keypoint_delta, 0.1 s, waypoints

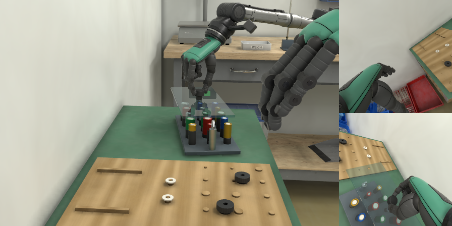R 79 264 1013, -1 100 1, -86 -1 -51, 11, tips 16 28 124, 17 63 126, 7 45 62, -10 43 55, -22 42 51. L 168 132 406, 0 100 -1, 100 0 -2, 96, tips 15 12 123, 21 -106 124, 4 -106 125, -13 -107 122, -28 -104 102. Base. Camera 1227, 0 31 95, 100 -1 0

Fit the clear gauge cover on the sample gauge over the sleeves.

R520510533493500497512501507t504527490i503472487m500500501r500500500l500500500 L500501499500500503499499501 B500500500
